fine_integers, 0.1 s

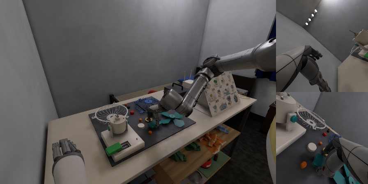R 546 -205 40, 1 1 -100, 95 -30 0, 25, tips 14 20 134, 16 76 135, 7 47 74, -11 43 66. L 544 256 157, 81 -3 -59, -56 29 -78, 104, tips 9 10 133, 25 -112 135, 7 -113 135, -11 -113 131. Base. Camera 210 315 507, 60 -69 -39, -76 -65 -1
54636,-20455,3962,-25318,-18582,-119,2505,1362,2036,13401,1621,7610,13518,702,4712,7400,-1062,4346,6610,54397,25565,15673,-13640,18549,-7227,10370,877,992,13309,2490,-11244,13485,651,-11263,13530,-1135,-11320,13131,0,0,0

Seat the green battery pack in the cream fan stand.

53915,-18979,6775,-25313,-18581,-109,1014,1562,5036,12601,2023,4760,12621,702,4712,7100,-1062,4446,6310,54369,25576,15681,-13637,18548,-7222,10370,877,990,13310,2492,-11247,13484,652,-11254,13531,-1135,-11318,13131,6,5,2
